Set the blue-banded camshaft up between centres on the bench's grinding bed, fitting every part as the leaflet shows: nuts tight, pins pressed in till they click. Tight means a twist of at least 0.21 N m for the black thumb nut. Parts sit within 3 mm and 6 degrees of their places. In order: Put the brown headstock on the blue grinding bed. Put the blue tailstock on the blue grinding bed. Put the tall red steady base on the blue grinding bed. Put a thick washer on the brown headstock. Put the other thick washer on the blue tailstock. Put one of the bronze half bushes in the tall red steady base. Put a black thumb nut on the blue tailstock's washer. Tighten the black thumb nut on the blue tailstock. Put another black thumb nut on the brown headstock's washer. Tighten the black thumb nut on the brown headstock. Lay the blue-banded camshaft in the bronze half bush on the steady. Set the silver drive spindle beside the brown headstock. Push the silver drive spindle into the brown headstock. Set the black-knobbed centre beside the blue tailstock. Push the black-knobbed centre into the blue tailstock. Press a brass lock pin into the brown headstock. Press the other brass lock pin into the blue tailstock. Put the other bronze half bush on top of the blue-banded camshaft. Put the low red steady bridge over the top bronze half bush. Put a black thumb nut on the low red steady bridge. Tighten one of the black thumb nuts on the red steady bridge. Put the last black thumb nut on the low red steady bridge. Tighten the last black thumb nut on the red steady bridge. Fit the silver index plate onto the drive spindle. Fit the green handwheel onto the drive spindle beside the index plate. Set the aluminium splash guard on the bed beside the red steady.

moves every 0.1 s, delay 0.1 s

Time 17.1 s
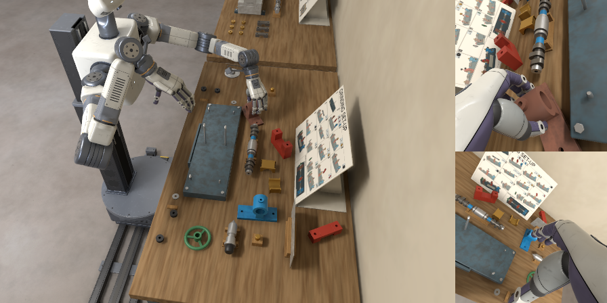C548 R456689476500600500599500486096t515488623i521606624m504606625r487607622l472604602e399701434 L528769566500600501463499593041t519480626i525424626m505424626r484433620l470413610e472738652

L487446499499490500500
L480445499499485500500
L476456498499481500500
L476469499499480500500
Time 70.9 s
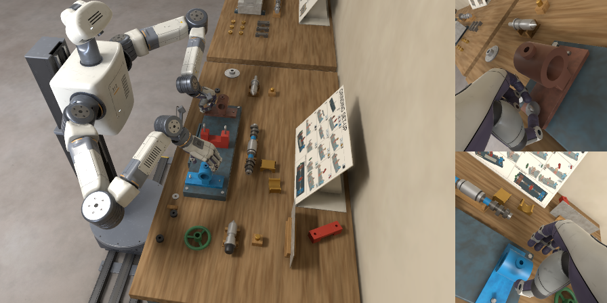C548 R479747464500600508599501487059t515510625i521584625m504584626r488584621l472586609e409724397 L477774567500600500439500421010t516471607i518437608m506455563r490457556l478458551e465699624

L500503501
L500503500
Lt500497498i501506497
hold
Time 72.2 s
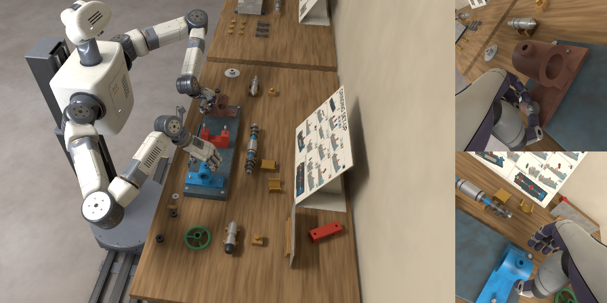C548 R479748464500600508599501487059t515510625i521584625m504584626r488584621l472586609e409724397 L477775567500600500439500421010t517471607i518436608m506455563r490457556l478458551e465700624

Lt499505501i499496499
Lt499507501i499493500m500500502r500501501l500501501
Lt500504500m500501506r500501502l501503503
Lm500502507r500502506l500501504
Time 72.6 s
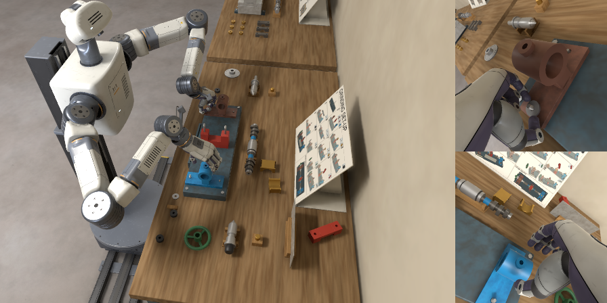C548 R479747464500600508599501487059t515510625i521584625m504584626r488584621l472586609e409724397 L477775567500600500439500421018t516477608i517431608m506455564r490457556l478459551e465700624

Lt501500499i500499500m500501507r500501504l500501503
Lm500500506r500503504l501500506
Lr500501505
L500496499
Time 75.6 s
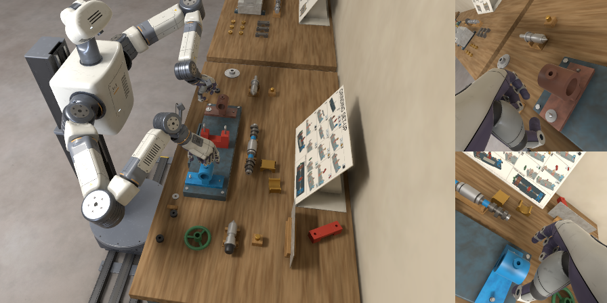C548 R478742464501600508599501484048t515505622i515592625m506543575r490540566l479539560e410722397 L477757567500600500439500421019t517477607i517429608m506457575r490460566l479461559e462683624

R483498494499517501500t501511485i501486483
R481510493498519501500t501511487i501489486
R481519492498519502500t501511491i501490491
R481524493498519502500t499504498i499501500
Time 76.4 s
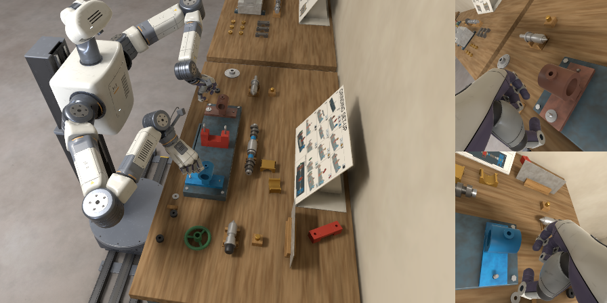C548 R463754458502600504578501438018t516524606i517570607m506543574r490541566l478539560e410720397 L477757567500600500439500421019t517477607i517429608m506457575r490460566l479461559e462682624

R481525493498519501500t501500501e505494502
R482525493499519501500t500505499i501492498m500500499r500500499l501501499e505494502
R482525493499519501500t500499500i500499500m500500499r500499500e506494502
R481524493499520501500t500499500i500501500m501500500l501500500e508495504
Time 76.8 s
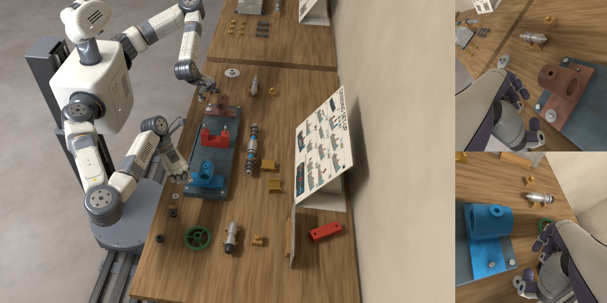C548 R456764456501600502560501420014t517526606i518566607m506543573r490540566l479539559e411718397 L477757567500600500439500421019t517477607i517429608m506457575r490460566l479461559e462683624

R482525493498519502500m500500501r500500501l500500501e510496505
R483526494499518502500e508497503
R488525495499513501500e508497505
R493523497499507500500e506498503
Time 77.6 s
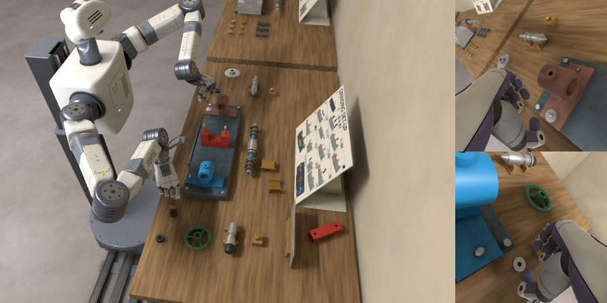C548 R449778453500600500537500407018t517523606i517569607m506543574r490540567l479539560e416716399 L477757567500600500439500421019t517477607i517429608m506457575r490460566l479461559e462683624

hold
R500509500e502500501
R500519501e506499503
R500523501e509497505
R501520500e508496504
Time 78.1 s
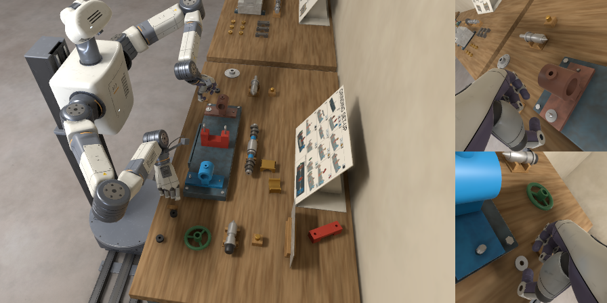C548 R449782453500600500538500407018t517523606i517569607m506543574r490540567l479539560e418715400 L477757567500600500439500421019t517477607i517429608m506457575r490460566l479461559e462682624

R500512500e505497502
Re502498500
hold
hold
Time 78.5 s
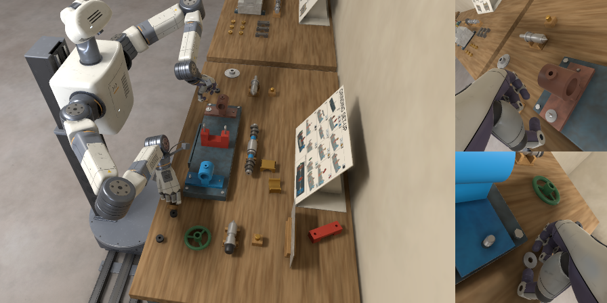C548 R449787453500600500538500407018t517523606i517569607m506543574r490540567l479539560e419715401 L477757567500600500439500421019t517477607i517429608m506457575r490460566l479461559e462682624

Rt500505500i500496500
hold
Ri500496500
Rt501502500i501495500
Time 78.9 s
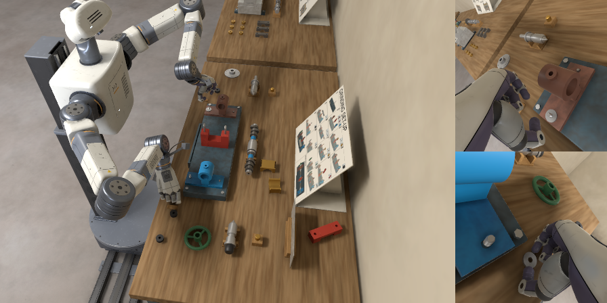C548 R449786453500600500538500407012t517528606i517566607m506543574r490540567l479539560e419715401 L477757567500600500439500421019t517477607i517429608m506457575r490460566l479461559e462682624

Rt501502500
Rt500497500i500495500
Rt500499499i500499499r500500499
Rt500502499i500498499m500500499r500500498l500500498
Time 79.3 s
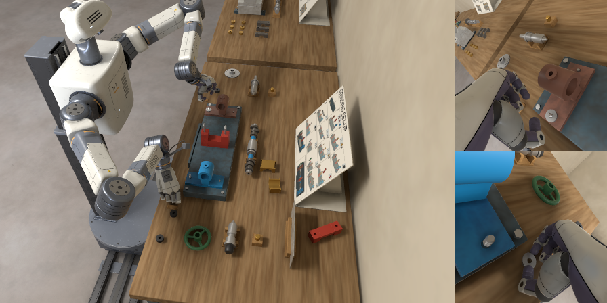C548 R449786453500600500538500407011t517527606i518562608m506543574r490540566l479539560e419715401 L477757567500600500439500421019t517477607i517429608m506457575r490460566l479461559e462682624

R500501500t500506498i501496498m500500497r500500497l501500497
Rr500500497
Rm500500497r500500497l501501497
Rm500500497r500500497
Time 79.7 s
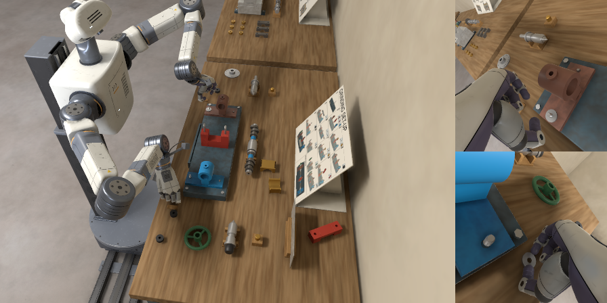C548 R449786453500600500537500407010t518529607i518563608m506543571r490540563l479540557e419715401 L477757567500600500439500421019t517477607i517429608m506457575r490460566l479461559e462682624

Rm500500497r500500497l500500498
Rm500500497r500500497l500500498
hold
Rm500500497r500501497l500501498
hold
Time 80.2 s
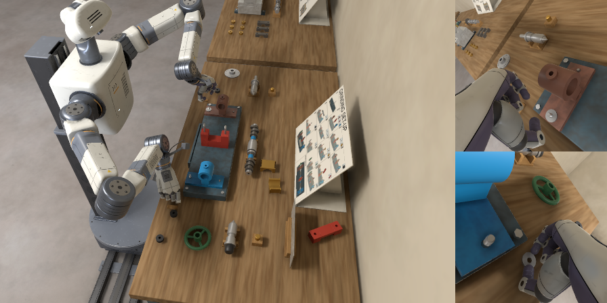C548 R449786453500600500538500407010t518529607i518563608m506543567r490540559l479540554e419715401 L477757567500600500439500421019t517477607i517429608m506457575r490460566l479461559e462682624

R500500500m500500497r500501498l500501498
R500496500
R500492500m500501498r500501499l500501498
R501486499e500488499
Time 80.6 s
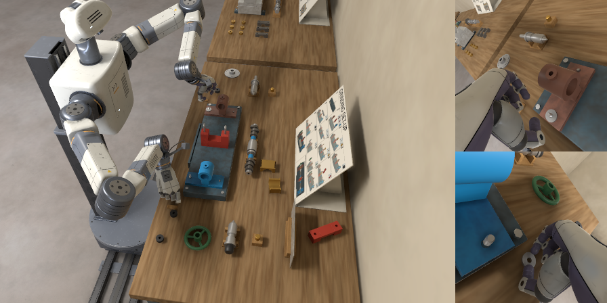C548 R449786453500600500538500407009t518529607i518564608m506543564r490541557l478541552e419714401 L477757567500600500439500421019t517477607i517429608m506457575r490460566l479461559e462682624

R501481500e502480499
R504472504500502500500m500501500r499501499e507475502
R508464509500505501500e514467509 Le500498500
R517462518500510501500e529458522
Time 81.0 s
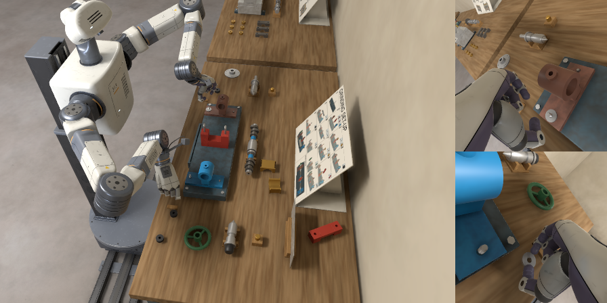C548 R450777454501600500536500407010t518529607i518564608m506545563r490542556l478542551e421705402 L477757567500600500439500421019t517477607i517429608m506457575r490460566l479461559e462682624

R526466526500514500500e539452535
R530477531500516500500e541458542
R529489529500515501500e535465542
R518505519500510501500e524480531
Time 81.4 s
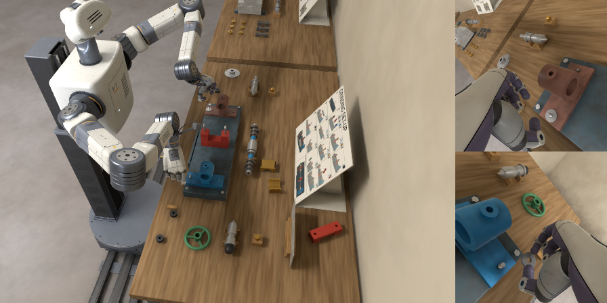C548 R459766464500600500518500402010t518529607i518564608m506545563r490542556l478542551e436689417 L477757567500600500439500421019t517477607i517429608m506457575r490460566l479461559e462682624

R509514508500505500500e514493518
R501513501
R500506499
hold
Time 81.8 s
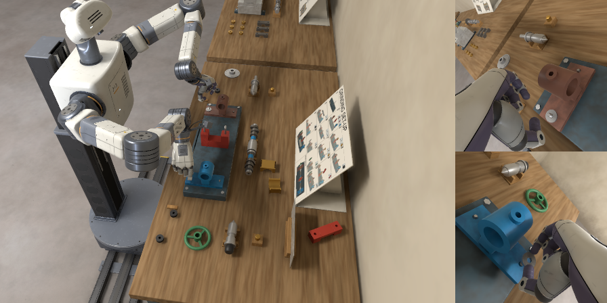C548 R463769467500600500512500401010t518529607i518564608m506545563r490542556l478542551e440687422 L477757567500600500439500421019t517477607i517429608m506457575r490460566l479461559e462682624

hold
hold
R500501500
R500503501
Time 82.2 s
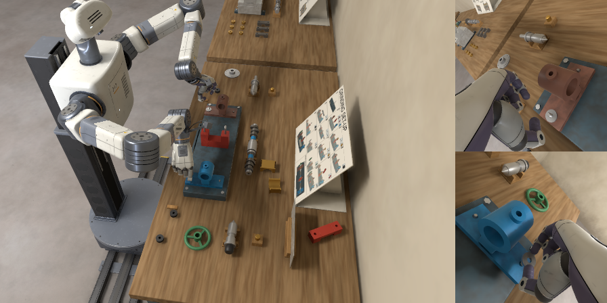C548 R463769467500600500512500401010t518529607i518564608m506545563r490542556l478542551e440687421 L477757567500600500439500421019t517477607i517429608m506457575r490460566l479461559e462682624

R500505502
R500506501500499500500
R500506500
R500505500
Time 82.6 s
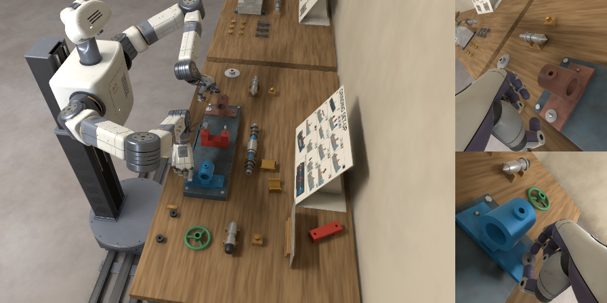C548 R463771467500600500512500401010t518529607i518564608m506545563r490542556l478542551e440688422 L477757567500600500439500421019t517477607i517429608m506457575r490460566l479461559e462682624

R500505500
R500505500
R500504500
R501503500
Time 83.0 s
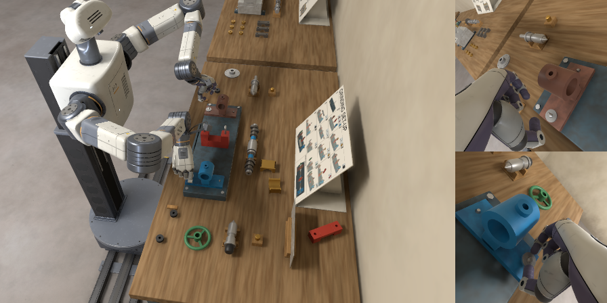C548 R463773467500600500513500401010t518529607i518564608m506545563r490542556l478542551e441690422 L477757567500600500439500421019t517477607i517429608m506457575r490460566l479461559e462682624

hold
R499501501
hold
R500501499
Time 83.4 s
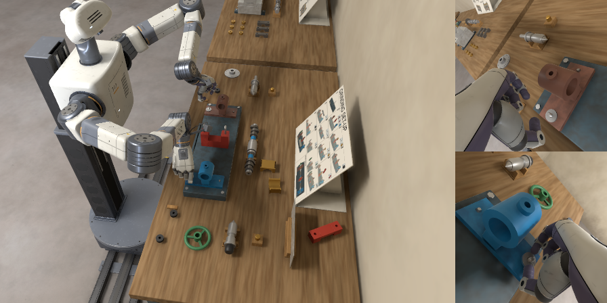C548 R463774468500600500513500401010t518529607i518564608m506545563r490542556l478542551e441690422 L477757567500600500439500421019t517477607i517429608m506457575r490460566l479461559e462682624

hold
R501501500
R500502501
R500503501
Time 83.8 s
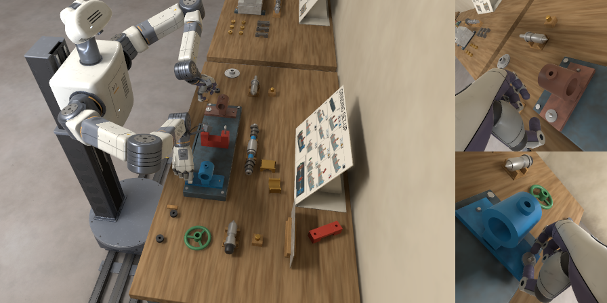C548 R463774467500600500513500401010t518529607i518564608m506545563r490542556l478542551e441690422 L477757567500600500439500421019t517477607i517429608m506457575r490460566l479461559e462682624

R500503500
hold
hold
Rt500502499i501495498
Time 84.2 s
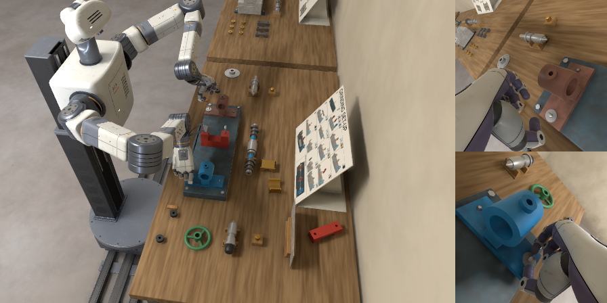C548 R463775467500600500513500401010t518529607i518564608m506545563r490542556l478542551e441691422 L477757567500600500439500421019t517477607i517429608m506457575r490460566l479461559e462682624

Rt500501500i500498500
Rt500499500i500501500
Rt500497500i500504500
Rt499494500i499506500
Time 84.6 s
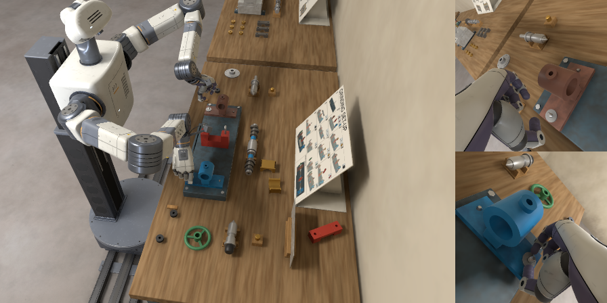C548 R463775467500600500513500401011t518529607i518564608m506545563r490542556l478542551e441691422 L477757567500600500439500421019t517477607i517429608m506457575r490460566l479461559e462682624

Ri499506499m500499505r500500503l500498504
Rm500500506r500499504l500499503
Rm500500506r500498507l501498506
Rm500500506r500499504
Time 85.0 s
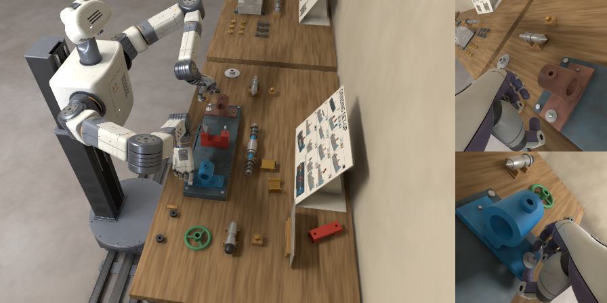C548 R463775467500600500513500401019t517523607i517570607m506545568r490542559l478541554e441691422 L477757567500600500439500421019t517477607i517429608m506457575r490460566l479461559e462682624

Rm500499505r500500504l500500503
R500498500r500500502l500500502
R500489500r500500502
R500479500m500500501r500500502
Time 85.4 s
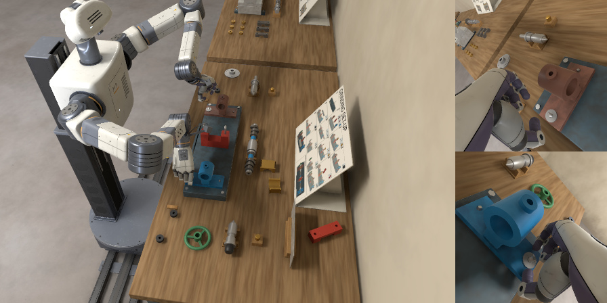C548 R463775467500600500513500401019t517523607i517571607m506544574r490541564l478540558e441690422 L477757567500600500439500421019t517477607i517429608m506457575r490460566l479461559e462682624

R500474500l501500501
R499477500r500499501
R500486500
hold
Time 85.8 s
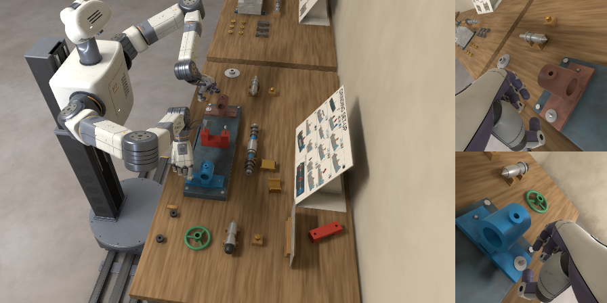C548 R462765467500600500513500401019t517523607i517571607m506544574r490540566l479540559e438685421 L477757567500600500439500421019t517477607i517429608m506457575r490460566l479461559e462682624

hold
hold
hold
Rt500500501i500501503m500500501
Rt501495508i499508511m500501511r500499505l500499501
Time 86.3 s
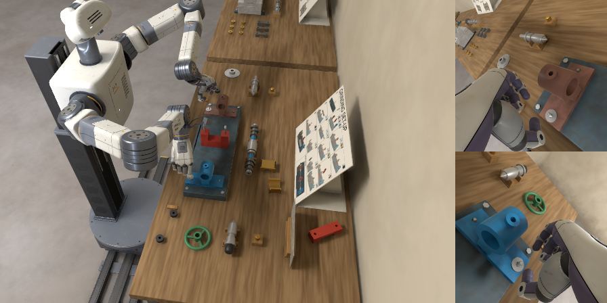C548 R463765467500600500513500401020t517523607i517571608m506544574r490540566l479540559e438685421 L477757567500600500439500421019t517477607i517429608m506457575r490460566l479461559e462682624

Rt501483516i501521517m499509531r500501525l501497515
Rt501472515i502528513m498537546r497527550l499509538
Rt499472508i504522506m498559538r497560549l493541547
Rt499481501i504510501m499552519r497559529l491562529
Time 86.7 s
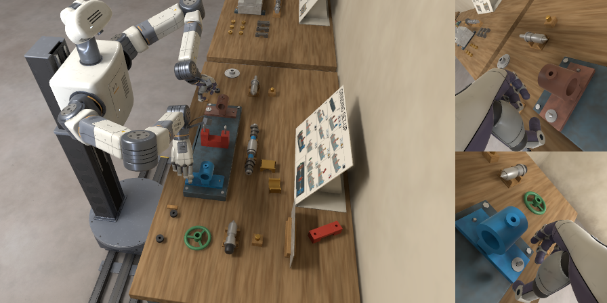C548 R463765467500600500513500401077t517496624i518600625m504576623r487564617l478548598e438685421 L477757567500600500439500421019t517477607i517429608m506457575r490460566l479461559e462682624

Rt498492499i503505499m500525502r500542505l494551506
Rt498497499i501503499m500510499r501518498l499525494
Rl501510495
R500493500t499511501i500489500m500489500r500490499l501489503 L501499503500502500500
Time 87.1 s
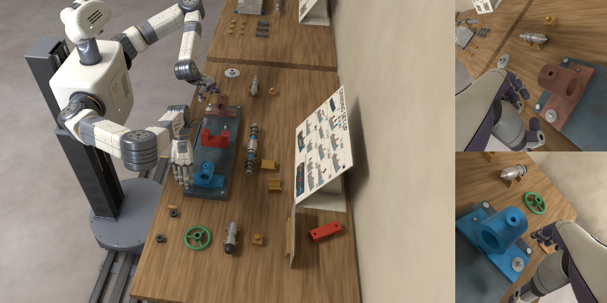C548 R463765467500600500513500401096t515488623i521604625m504606625r487607622l473598606e438685421 L477757567500600500439500421019t517477607i517429608m506457575r490460566l479461559e462682624

R501482500t500514501m500488500r500488500l500488503e494483499 L502499509500506500500
R505469500501497499500t500515501i500489500m500489500r500489500l500489503e489470503 L503498517500510500500
R513459501501493499500t500512500i500490500m500488500r500488500l499498500e485465501 L504498525499513500500
R523461501501489499500t500505500i500497500m500497500r500492500l499505499e486474499 L505496529499516500500
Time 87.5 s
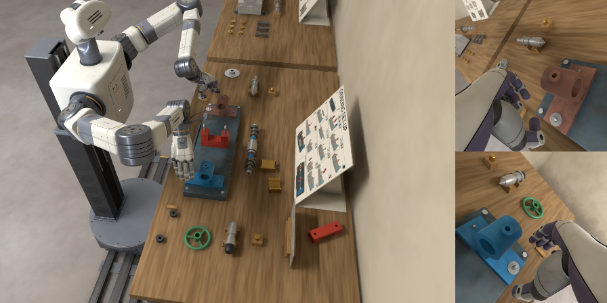C548 R465755467501600501517501401071t515505625i521589626m504591625r487592622l473583611e435676421 L478756572500600500430499429019t517477607i517429608m506457575r490460566l479461559e457683633

R532473500501485499500t501517500i500490500m500494500r500492500l499503498 L505497531500518500500
R538489499500482499500t500503500i500499500m500499500l499503498 L506497530500518499500
R540499499500480499500t501517498i500491499m500493499l500500499 L506497531500518500500
R540506500501480499500t499495500i500501500m500497500l499502499 L506496531500518500500
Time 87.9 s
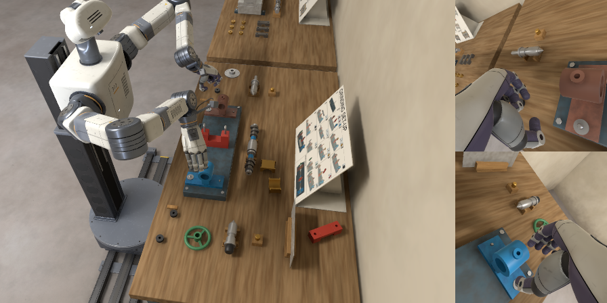C548 R479748467501600502538501408054t515515624i521583626m504585625r487584622l473583611e433673420 L481755584500600499415499448019t517477607i517429608m506457575r490460566l479461559e441687651

R539510500501480498500i500501500l499503498e503515495 L505497531500518500500
R540512499501480498500l499504498 L505497530500518499500e448531534
R540513499501480498500l499504498 L505497529500516499500
R540513499502481498500 L504497525500514499500
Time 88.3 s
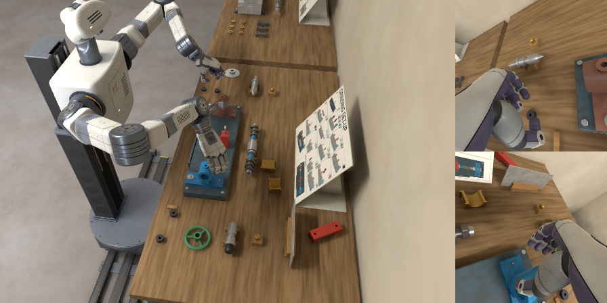C548 R494752467502600504562502421058t514510625i521583626m504584625r487584622l473583611e434679419 L483754596500600499405499469019t517477607i517429608m506457575r490460566l479461559e422698664

R541513500502480498500 L503498518500511500500
R541514499502480498500l499503498 L502499511500507500500
R541513499501480498500l499503498
R540514499501480498500l499503498
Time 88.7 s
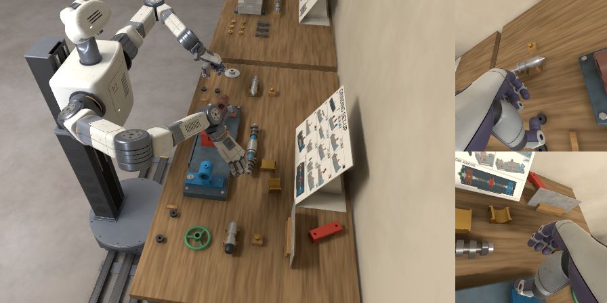C548 R510757467502600506580502440058t514510625i521583626m504584625r487584622l473582611e436684419 L483753601500600499402499479019t517477607i517429608m506457575r490460566l479461559e413703667

R541513500501480498500l499504498
R539513500502481498500l499504498 L500500500
R540513501502481498500l499504498
R540513501502480498500
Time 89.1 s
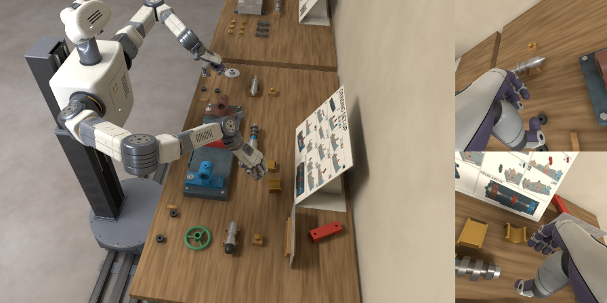C548 R525761467501600508593502464058t514510625i521583626m504584625r487584622l473583611e439690421 L483753601500600499402500479019t517477607i517429608m506457575r490460566l479461559e413703667

R541513501502480498500
R539514500501481498500
R537515500501482498500
R529517500501486498500
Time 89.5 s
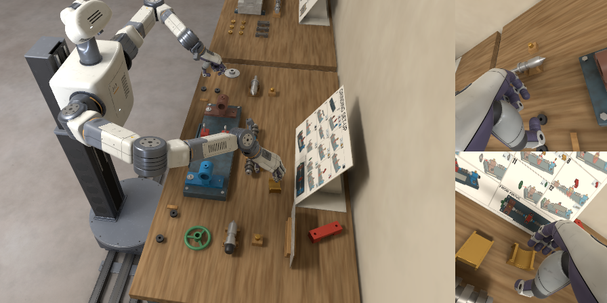C548 R541766467501600510599500489058t514510625i521583626m504584625r487584622l473583611e445698426 L484753601500600499402500479019t517477607i517429608m506457575r490460566l479461559e413703667

R518520500501492499500
R507518501501497499500
R501510501
hold
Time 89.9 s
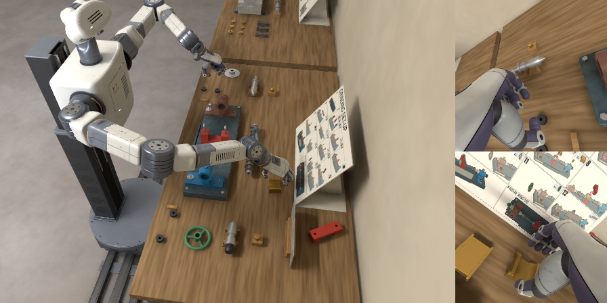C548 R545772467501599511600499497058t514510625i521583626m504584625r487584622l473583611e447703429 L484753601500600499402500479019t517477607i517429608m506457575r490460566l479461559e413703667

R500501500500500500500
hold
hold
R500511500
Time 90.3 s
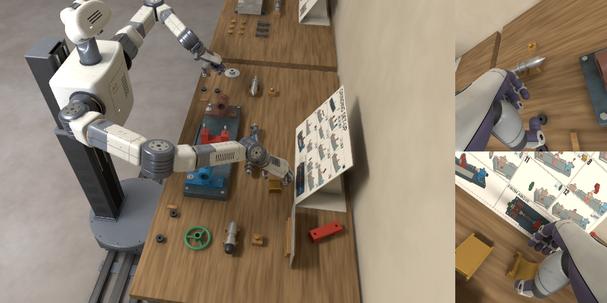C548 R545773467501599511600499497058t514510625i521583626m504584625r487584622l473583611e447704429 L484753601500600499402500479019t517477607i517429608m506457575r490460566l479461559e413703667

R500521500500499500500e502508504
R499527500
R500522499
R500515500
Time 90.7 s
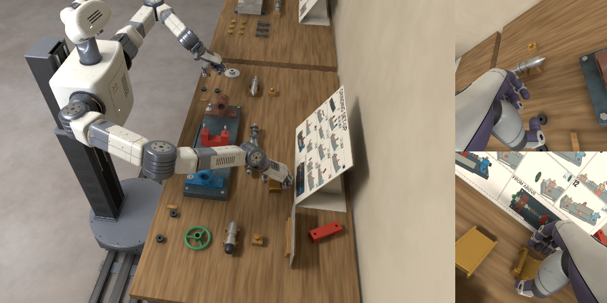C548 R545781467501599511600500498058t514510625i521583626m504584625r487584622l473583611e448707430 L484753601500600499402500479019t517477607i517429608m506457575r490460566l479461559e413702667

hold
hold
hold
R500501500
Rt502513500i500487500r500487500
